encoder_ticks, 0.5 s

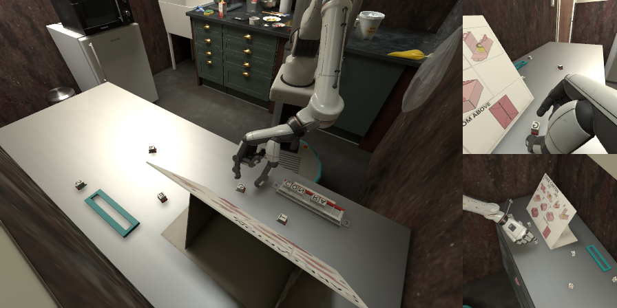R joints -11 33 103 -90 59 157, 748 -50 58, 60 -9 -80, -8 -100 5, 26, tips 21 34 176, 22 100 178, 9 62 106, -14 57 94, -30 56 84. Torso joints 512. Base. Camera 1152 39 585, -65 -24 -72, -34 94 1
1918,2425,3222,1022,2721,3833,26,21,34,176,22,100,178,9,62,106,-14,57,94,-30,56,84,512,0,0,2048

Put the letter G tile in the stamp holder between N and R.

1942,2467,3214,986,2684,3886,16,22,40,176,22,91,178,9,62,105,-14,57,94,-30,56,84,512,0,0,2048
